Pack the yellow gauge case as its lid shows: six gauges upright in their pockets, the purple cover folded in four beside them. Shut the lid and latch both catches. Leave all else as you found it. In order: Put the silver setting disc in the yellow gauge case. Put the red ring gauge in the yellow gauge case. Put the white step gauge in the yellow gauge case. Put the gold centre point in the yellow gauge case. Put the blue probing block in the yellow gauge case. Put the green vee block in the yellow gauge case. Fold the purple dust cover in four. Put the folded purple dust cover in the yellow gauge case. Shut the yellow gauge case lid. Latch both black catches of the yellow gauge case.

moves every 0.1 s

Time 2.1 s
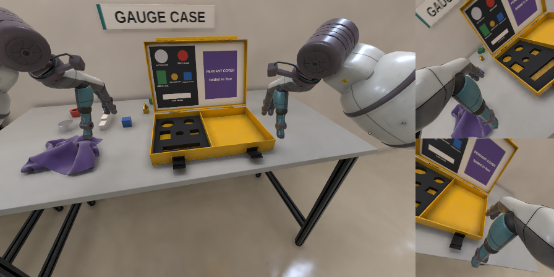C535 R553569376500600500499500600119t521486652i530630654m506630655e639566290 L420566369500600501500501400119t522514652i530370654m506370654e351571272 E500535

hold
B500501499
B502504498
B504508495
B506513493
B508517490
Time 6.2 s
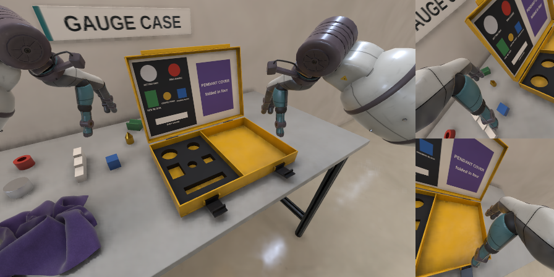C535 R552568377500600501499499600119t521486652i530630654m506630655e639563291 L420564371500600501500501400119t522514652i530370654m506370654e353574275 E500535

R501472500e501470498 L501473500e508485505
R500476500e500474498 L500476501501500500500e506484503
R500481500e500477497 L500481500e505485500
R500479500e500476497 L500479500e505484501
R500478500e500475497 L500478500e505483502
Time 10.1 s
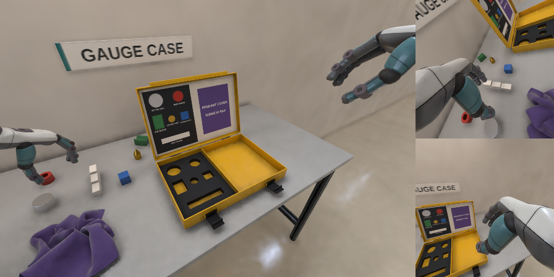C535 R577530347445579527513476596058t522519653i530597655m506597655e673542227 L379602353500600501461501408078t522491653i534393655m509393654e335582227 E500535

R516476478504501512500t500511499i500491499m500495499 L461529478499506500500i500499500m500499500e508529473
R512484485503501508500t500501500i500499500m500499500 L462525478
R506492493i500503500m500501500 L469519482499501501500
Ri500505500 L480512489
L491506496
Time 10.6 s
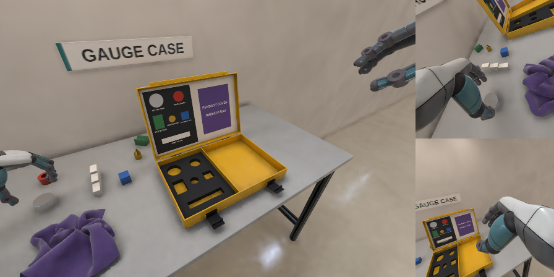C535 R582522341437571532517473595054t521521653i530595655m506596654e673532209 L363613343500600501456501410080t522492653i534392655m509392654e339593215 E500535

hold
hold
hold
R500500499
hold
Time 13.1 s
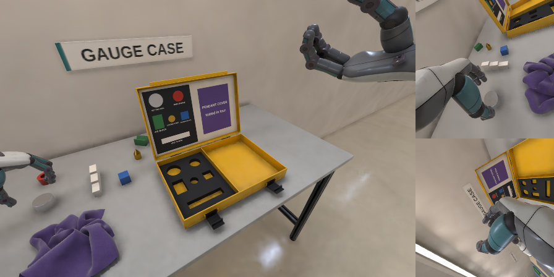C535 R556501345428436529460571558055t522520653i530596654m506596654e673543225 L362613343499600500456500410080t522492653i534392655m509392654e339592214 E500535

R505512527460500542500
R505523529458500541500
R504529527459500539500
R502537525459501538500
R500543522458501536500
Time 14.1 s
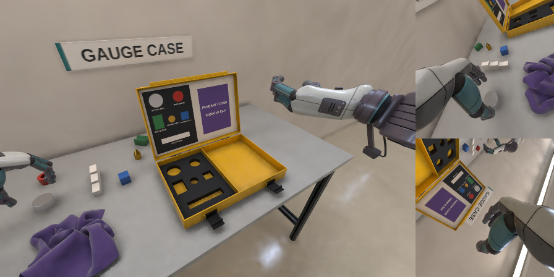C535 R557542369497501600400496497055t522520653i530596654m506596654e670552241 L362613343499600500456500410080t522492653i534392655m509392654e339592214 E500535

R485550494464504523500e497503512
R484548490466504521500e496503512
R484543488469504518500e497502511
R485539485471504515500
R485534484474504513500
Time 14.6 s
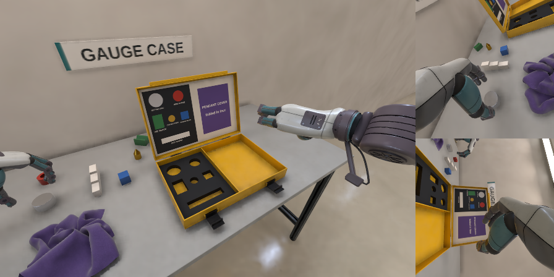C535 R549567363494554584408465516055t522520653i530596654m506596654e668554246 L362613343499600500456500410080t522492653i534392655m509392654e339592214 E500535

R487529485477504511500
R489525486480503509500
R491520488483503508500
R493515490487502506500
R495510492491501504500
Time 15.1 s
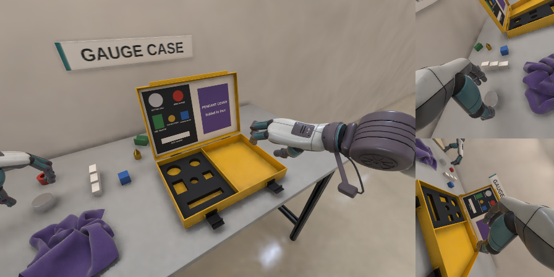C535 R544580355488577562415459534055t522520653i530596654m506596654e667556249 L362613343499600500456500410080t522492653i534392655m509392654e339592214 E500535

R497506495495501502500
hold
R499501500499500500500
R500500500e500497500
Re500496500
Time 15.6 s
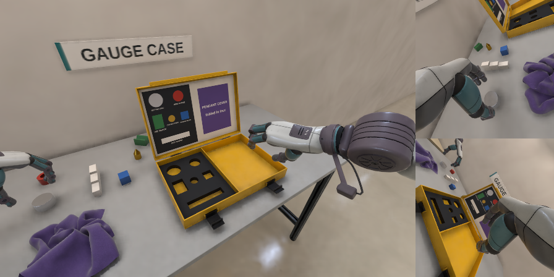C535 R543582354487580558416459537055t522520653i530596654m506596654e667556250 L362613343500600500456500410080t522492653i534392655m509392654e339592214 E500535

hold
Le497495497
Le492483495
Le489473493
Le488469493
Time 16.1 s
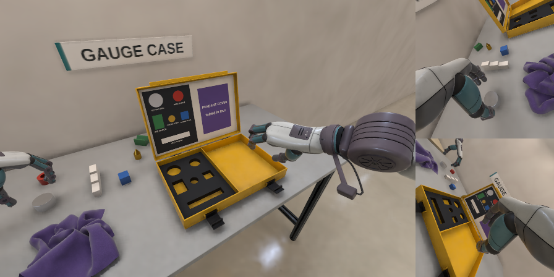C535 R543582354487580558416459537055t522520653i530596654m506596654e667556250 L362613343499600500456500410080t522492653i534392655m509392654e336586213 E500535

Le489468494
L501501500e490469494
Le492471496
Le493473497
Le494474498
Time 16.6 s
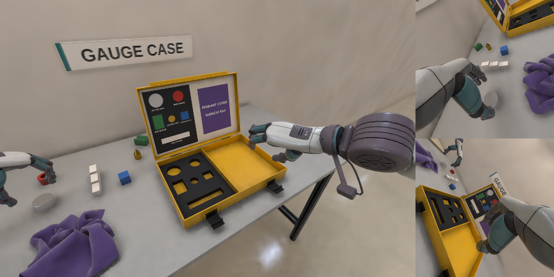C535 R543582354487580558416459537055t522520653i530596654m506596654e667556250 L362613343499600500456500410080t522492653i534392655m509392654e331571210 E500535

Le495476499
Le496478499
L500500500e497481500
L501500501e497481500
Le498484501
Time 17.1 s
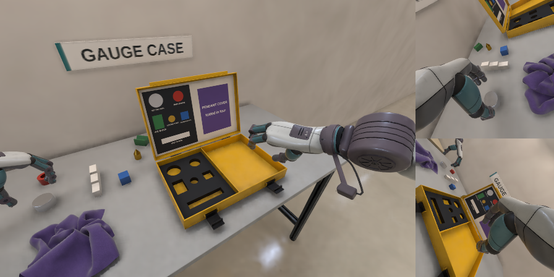C535 R543582354487580558416459537055t522520653i530596654m506596654e667556250 L362613343499600501456500410080t522492653i534392655m509392654e329560210 E500535

Le498486500
hold
Le499490501
hold
L501500500e499489501
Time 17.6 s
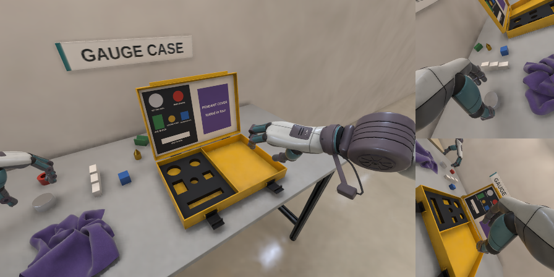C535 R543582354487580558416459537055t522520653i530596654m506596654e667556250 L362613343499600501456500410080t522492653i534392655m509392654e329554210 E500535

Le499491501
L501500500500501499500
Le499493501
L500500501500500500500
hold
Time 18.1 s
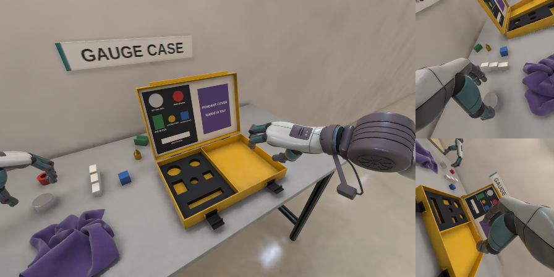C535 R543582354487580558416459537055t522520653i530596654m506596654e667556250 L362613343500600500456500410080t522492653i534392655m509392654e328550210 E500535

Le499495501
hold
hold
hold
hold
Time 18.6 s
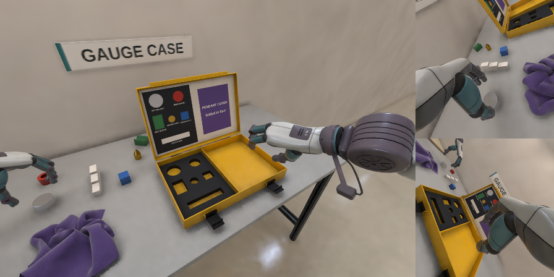C535 R543582354487580558416459537055t522520653i530596654m506596654e667556250 L362613343500600500456500410080t522492653i534392655m509392654e328549210 E500535

L498510503t500498500i500502500m500502500
L497520506t500495500i500505500m500505500
L497526505t500490500
L498525503t500499500i500501500m500501500
L499523501t500497500i500502500m500502500
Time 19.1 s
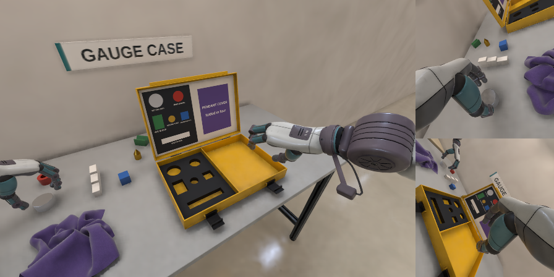C535 R543582354487580558416460537055t522520653i530596654m506596654e667556250 L361623345500600500456500410070t522486653i534396655m509396654e328548213 E500535

L500520500t500502500i500501500m500501500
L500512500m500501500
hold
hold
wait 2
R500504511496500499500 Lt500498500i500502500m500502500
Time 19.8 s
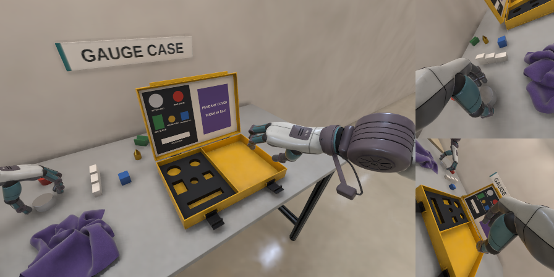C535 R543582354487580558416459537055t522520653i530596654m506596654e667556250 L361628345499600500456500410069t522487653i534397655m509397654e328547215 E500535

R500509523492499498500 L500498500t500495500i500505500m500505500
R500514536487498497500 L500488500t500491500i500508500m500508500
R500517542484498496500 L500475501t500489500i500510500m500510500
R500517545483498495500 L500462501t500499500i500501500m500501500
R500518545483498495500e473503549 L502457500t500493499i500504499m500504499
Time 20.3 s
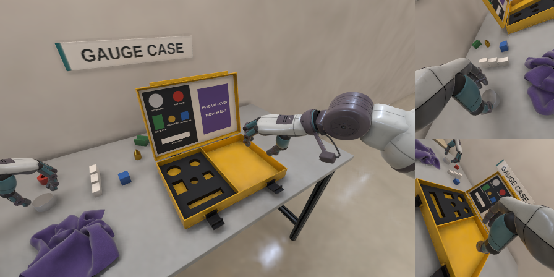C535 R543589370490592539413473542055t522520653i530596654m506596654e659559268 L361619345499600500456500410050t522477653i534407655m509407655e328548213 E500535

R500519545483498495500e470502549 L510459503t499500500i500503500m500502500
R500518546483499495500e466502549 L522466507500501500500t500497500i500505500m500505500
R500519546483499495500e463502548 L536479513t500498500i500501500m500501500
R501518545484499495500 L547492516499501500500t501488498i500504499m500505498
R501515537487499496500 L553501518499501500500t500499500i500501500m500501500
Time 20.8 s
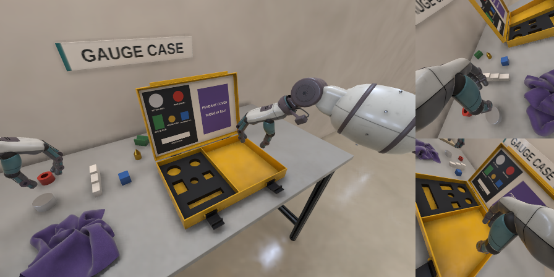C535 R543599392497600509410493543055t522520653i530596654m506596654e641560292 L374604349499600500455500411042t522472653i534410654m509410654e328543219 E500535

R500511527490499497500 L553501518500502500500t500497500i500502500m500502500e504481536
R500506514 L552501517t500492499i499506500m500505500e505483537
R500502505499500498500 L552501516t500502501i500499501m500499501e507483537
L553500517501501499500e510482541
R501500499 L553502517501502499500i501496500
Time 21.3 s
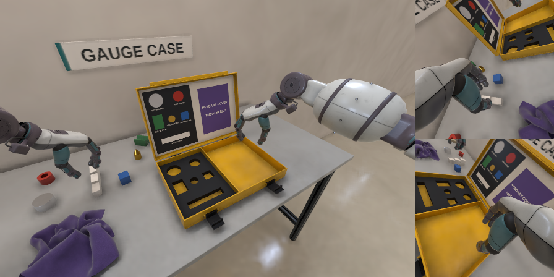C535 R543602399500600500410500543055t522520653i530596654m506596654e633560300 L401605359499600500453500412038t522470653i533412655m509412655e332534239 E500535

L553502517
L552501518501501500500
L552501518500501500500
L552502518500502500500e522487546
L553502517
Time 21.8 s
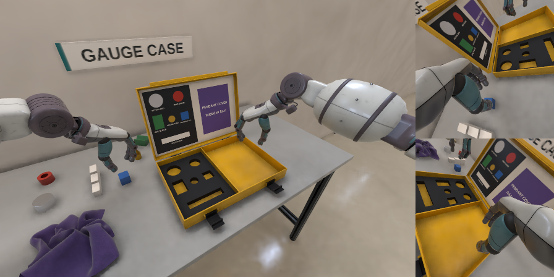C535 R544602399500600500410500543055t522520653i530596654m506596654e634560300 L427605368499600500451499413042t522473654i534411654m509410655e341524262 E500535

L552503517
L553502518
L552504517501501500500e531492543
L552505517e531497541
L549508517
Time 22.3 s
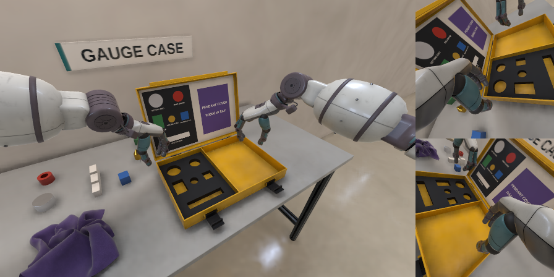C535 R544602399500600500410500543055t522520653i530596654m506596654e633560300 L454607377499600500449499414042t522473654i534411654m509410655e356519285 E500535

L539513513
L525518509
L511521504
L503521501
L499514500
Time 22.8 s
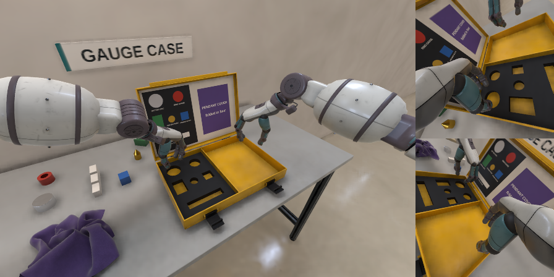C535 R544602399500600500410500543055t522520653i530596654m506596654e634560300 L466616381499600500449499414042t522473654i534411654m509410655e366521296 E500535

L499505500
hold
hold
hold
L499487500t500501500
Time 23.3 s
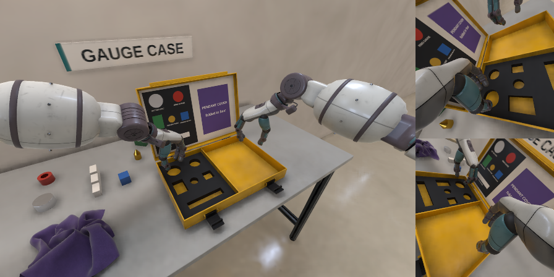C535 R544602399500600500410500543055t522520653i530596654m506596654e634560300 L466618381499600500449500414042t522473654i534411654m509410655e366522296 E500535

L496474498t500505500i500496501m500496500e494489491
L483470492t500508500i500493501m500493500e483492480
L466479484t500510500i500490500m500490500
L453489479t500511500i500489500m500489500
L447497477t500511500i500489500m500489500
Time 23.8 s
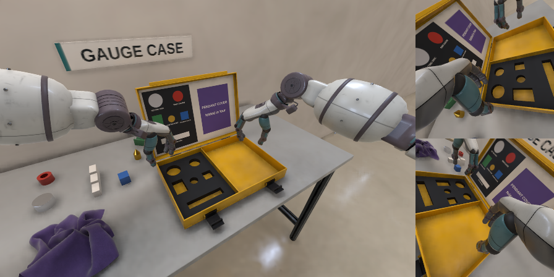C535 R543602399500600500410500543055t522520653i530596654m506596654e633560300 L454607375499600501449501414063t521483654i534400655m509400655e356519284 E500535

L446501477t500509500i500492500m500492500
L446502478499499500500e467514452
L446502480e470517452
L444504481499499500500
L444504483
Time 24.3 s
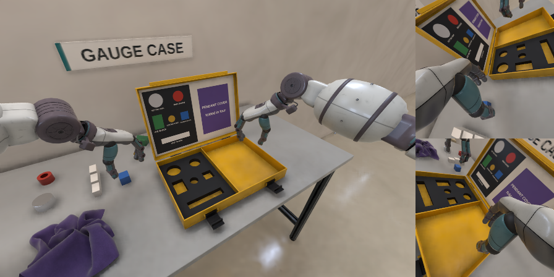C535 R544602399500600500410500543055t522520653i530596654m506596654e634560300 L427608364500600501450501413079t521492654i534392655m509392655e339526259 E500535

L444504484499499500500
L444505484499498500500
L444505484
L445504483500498500500
L445504484
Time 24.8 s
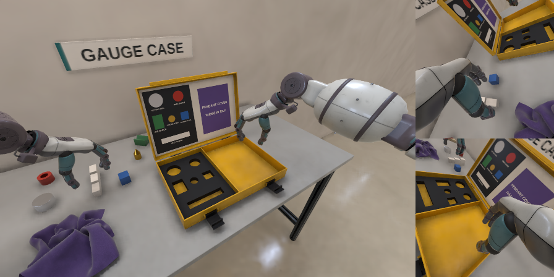C535 R544602399500600500410500543055t522520653i530596654m506596654e634560300 L398610356500600501453501412079t521492654i534392655m509392655e331535235 E500535

L444505484
L444505484499499501500
L444504484499498501500
L447504484499498500500
L455503487
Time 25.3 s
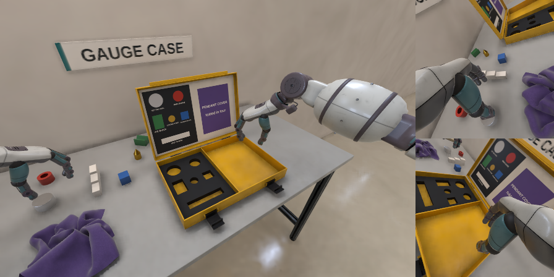C535 R544602399500600500410500543055t522520653i530596654m506596654e634560300 L370612347500600501455501411079t521492654i534392655m509392655e328546217 E500535

L465503490500499500500
L481501495
hold
hold
L501500501
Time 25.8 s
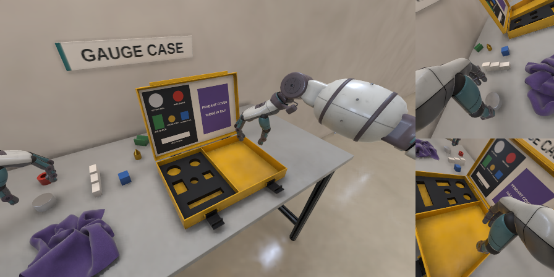C535 R544602399500600500410500543055t522520653i530596654m506596654e634560300 L361613344500600501456501410079t521492654i534392655m509392655e328549212 E500535

hold
L499506500t500498500i500502500m500504500
L498516501t500496500i500504500
L498523501
L498525501t500497500i500503500
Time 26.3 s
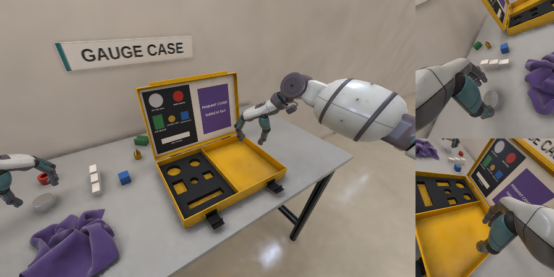C535 R544602399500600500410500543055t522520653i530596654m506596654e634560300 L360618345500600500456500410073t522489654i534395655m509396655e328548213 E500535

L499524500t500497500i499501500m500503500
L499523500t500501500m500501500
L500517500t500499500m500501500
Lm500499500
hold
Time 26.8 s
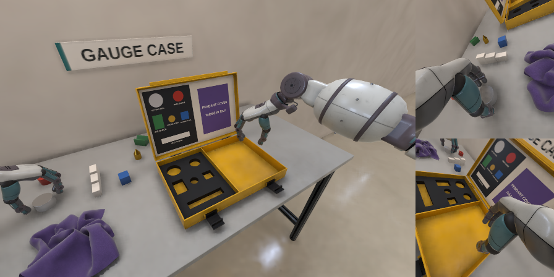C535 R544602399500600500410500543055t522520653i530596654m506596654e634560300 L360628345500600500456500410070t522487654i533396655m509397655e328548214 E500535

hold
hold
Lm500502500
Lt500496500i501504500m500506500
Lt500493500i501508500m500509500
Lt500490500i500510500m500511500
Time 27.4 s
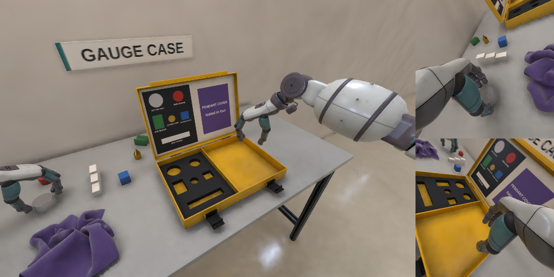C535 R544602399500600500410500543055t522520653i530596654m506596654e634560300 L360627345500600501456500410059t522482654i534402655m509404655e328548214 E500535

Lt500490500i500511500m500506500
Lt500497500i500505500m500505500
Lt500499499m500503499
Lt500491498i499504499m500507498
Lt501482497i499508498m500510497
Lt501479496i499509498m500510497
L500498500t501478496i499511498m500512497
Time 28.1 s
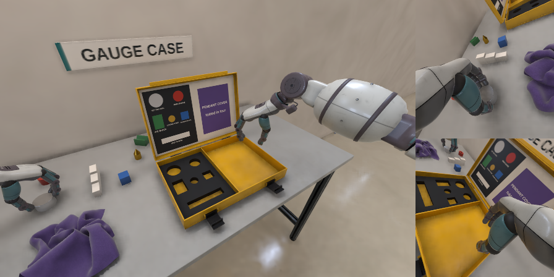C535 R544602399500600500410500543055t522520653i530596654m506596654e634560300 L360628345500600501456500410047t522477653i534410654m509409654e328548214 E500535

L500487500
L500473500e499499495
L500460500e499499494
L502456499e500499497
L511458503e500497502
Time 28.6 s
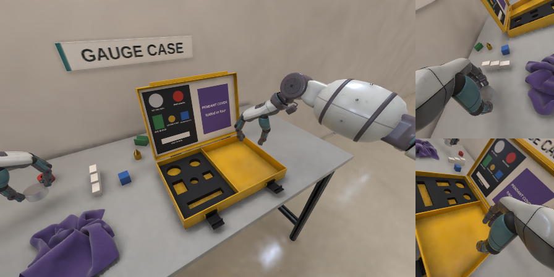C535 R544602399500600500410500543055t522520653i530596654m506596654e634560300 L360612345500600501456501410047t522478653i534410654m509410655e328548212 E500535

L522463508
L537478513499501501500
L547492516
L554499518500502500500
L554500518
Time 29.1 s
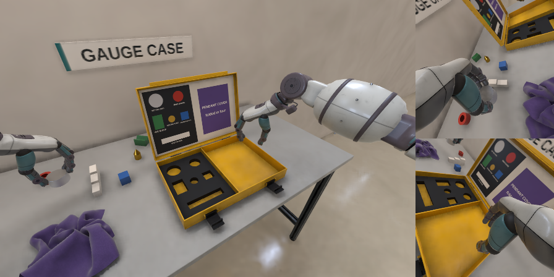C535 R544602399500600500410500543055t522520653i530596654m506596654e634560300 L382604352500600500454500411047t522478653i534410654m509410655e329541223 E500535

L553501517e505483537
L552501517500501500500e508483540
L553502517500502500500e510484542
L553500518e512482542
L553501517
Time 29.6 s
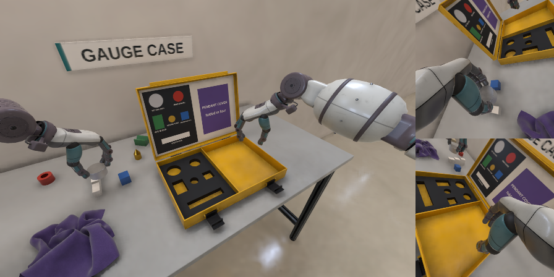C535 R544602399500600500410500543055t522520653i530596654m506596654e634560300 L408605361499600500452499412047t522478653i534410654m509410655e333532243 E500535

L553500517501501500500
L553500517501502500500
L553501517
L553502517e524486544
L553502517500501500500e526489544
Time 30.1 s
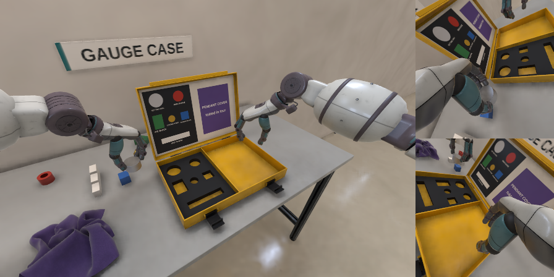C535 R544601399500600500410500543055t522520653i530596654m506596654e634559300 L435606370499600500451500413047t522478653i534410654m509410655e344522266 E500535

L553503518e528492544
L553502518501501499500
L552505517
L549507516
L539512513
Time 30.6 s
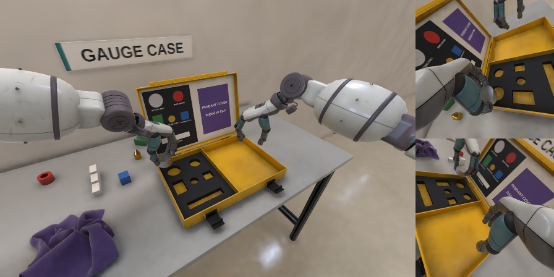C535 R543602399500600500410500543055t522520653i530596654m506596654e634560300 L461609379500600500449500414047t522478653i534410654m509410655e360518288 E500535

L526516509e519506522
L512520504e510511513
L503520501e504513507
L499514500
L499505500
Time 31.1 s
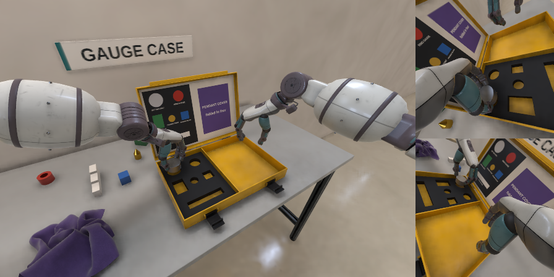C535 R544601399500600500410500543055t522520653i530596654m506596654e634560300 L466617381500600500449500414047t522478653i534410654m509410655e366522295 E500535

hold
hold
hold
L499502500
L499504501499500499500
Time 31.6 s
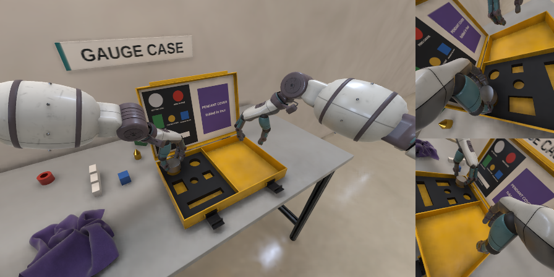C535 R544601399500600500410500543055t522520653i530596654m506596654e634560300 L466618381500600500449500414047t522478653i534410654m509410655e365522295 E500535

L499506502499500498500
L499505502499500498500
L499506501
L499505500500500499500
L500505500
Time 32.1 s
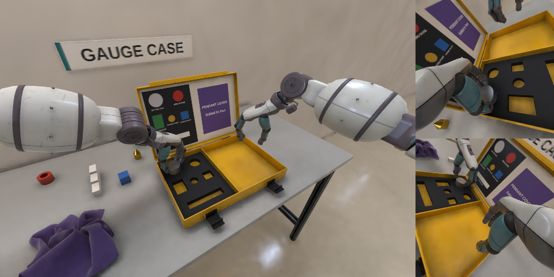C535 R544602399500600500410500543055t522520653i530596654m506596654e634560300 L465621381503600499449500414047t522478653i534410654m509410655e365524296 E500535

L500506500t502479496i499509498
L500508500
L500510500
hold
L500502500
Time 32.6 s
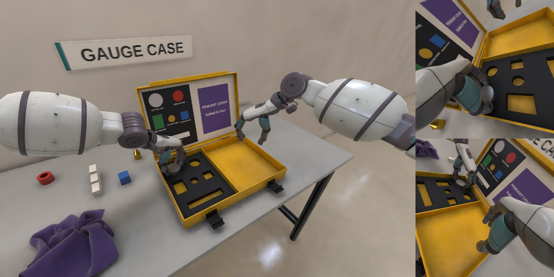C535 R544602399500600500410500543055t522520653i530596654m506596654e634560300 L466624381503600499449501414047t522478653i534410654m509410655e366526296 E500535

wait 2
L500500500t501489498i499505499m500506498
Lt500501500i500501500m500501500
Li500499500m500499500
hold
Lt500499500i500498500m500498500
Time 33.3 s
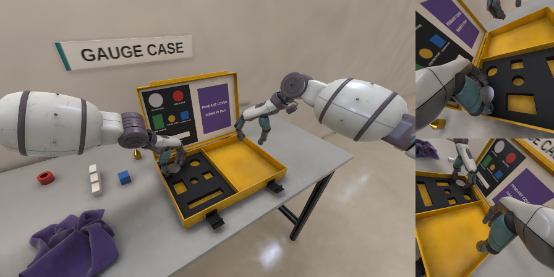C535 R544601399500600500410500543055t522520653i530596654m506596654e634560300 L466624381503600499449501414051t522481653i534409654m509409655e366526296 E500535

Lt500500499m500498500
Lt500504500i500495500m500494500
Lt500508500i500491500m500490500
Lt499508500i500490500m500490500
Lt499504500
Lm500496500
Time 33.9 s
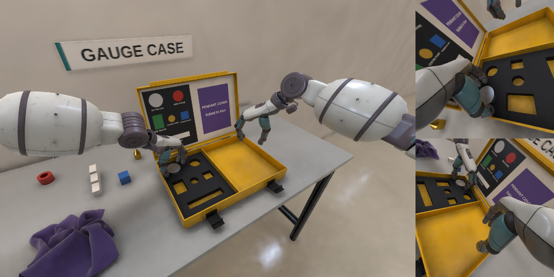C535 R544602399500600500410500543055t522520653i530596654m506596654e634560300 L466624381503600499449501414069t522487653i534398655m509398655e366526296 E500535

hold
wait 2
L500493500
L500480500
L498466499e494486491
L495458497t500499500m500501500
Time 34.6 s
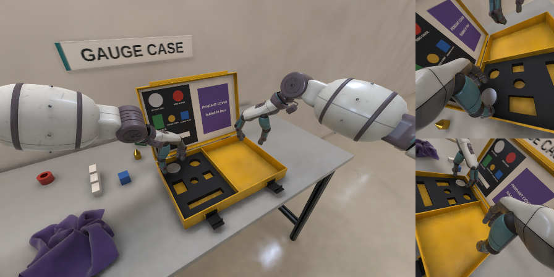C535 R543602399500600500410500543055t522520653i530596654m506596654e634560299 L465618381503600499449501414071t521488653i534397654m509396655e365523295 E500535

L484462491
L468477483
L453491478
L447498477e464508455
L445500480e466514455
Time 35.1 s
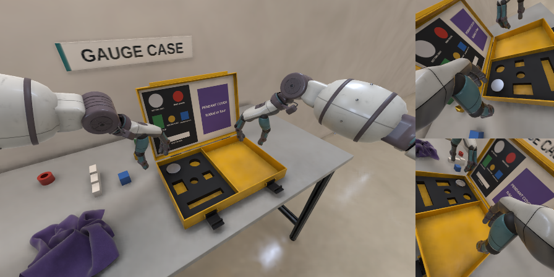C535 R544602399500600500410500543055t522520653i530596654m506596654e634560300 L449607373503600500449501414069t521487653i534397654m509397655e352520278 E500535

L444502484e470514456
L444501490e474512458
L443504494499499501500e479513463
L442503498e482513466
L442504501499498501500e485514470
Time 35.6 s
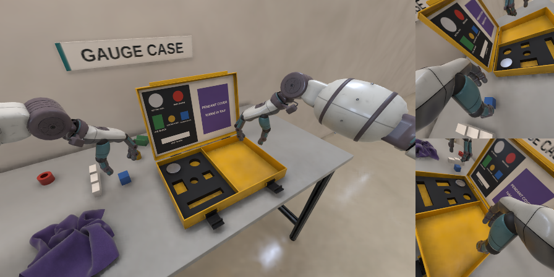C535 R544602399500600500410500543055t522520653i530596654m506596654e634560300 L420608368502600500450501413069t521487653i534397654m509397655e339527258 E500535

L442503503
L442505502500499501500
L442504502500499501500
L442503502
L443503502500498501500
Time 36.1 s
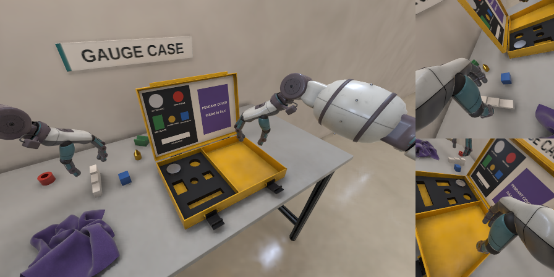C535 R544602399500600500410500543055t522520653i530596654m506596654e634560300 L390610369501600500452500412069t521487653i534397654m509397655e333533245 E500535

L443504502
L443504502
L442504503500499501500e496509488
L442504503501498501500
L442504502
